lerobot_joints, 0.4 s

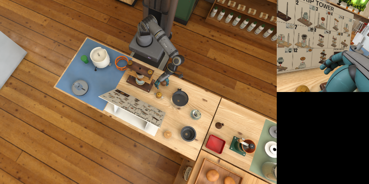R joints -34 22 29 80 -56 78 126, 445 335 150, 32 24 -91, 68 -73 5, 54, tips 12 6 105, 18 73 105, 3 72 105. Torso joints 374. Base. Camera 848 397 1346, -23 -15 -96, -46 89 -3
{"j1.pos": -34.0, "j2.pos": 21.9, "j3.pos": 28.6, "j4.pos": 79.7, "j5.pos": -56.5, "j6.pos": 78.4, "j7.pos": 125.7, "grip.pos": 67, "thumb_x.pos": 12.5, "thumb_y.pos": 6.1, "thumb_z.pos": 104.6, "index_x.pos": 17.9, "index_y.pos": 72.7, "index_z.pos": 105.4, "middle_x.pos": 3.2, "middle_y.pos": 72.3, "middle_z.pos": 105.4, "t1.pos": 374.1, "forward.pos": 0.0, "left.pos": 0.0, "turn_left.pos": 0.0}

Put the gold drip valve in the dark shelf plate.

{"j1.pos": -37.6, "j2.pos": 25.2, "j3.pos": 26.2, "j4.pos": 83.4, "j5.pos": -57.5, "j6.pos": 80.5, "j7.pos": 144.6, "grip.pos": 67, "thumb_x.pos": 12.6, "thumb_y.pos": 5.8, "thumb_z.pos": 104.5, "index_x.pos": 17.8, "index_y.pos": 72.9, "index_z.pos": 105.4, "middle_x.pos": 3.3, "middle_y.pos": 72.5, "middle_z.pos": 105.4, "t1.pos": 374.1, "forward.pos": 0.0, "left.pos": -0.2, "turn_left.pos": 0.0}
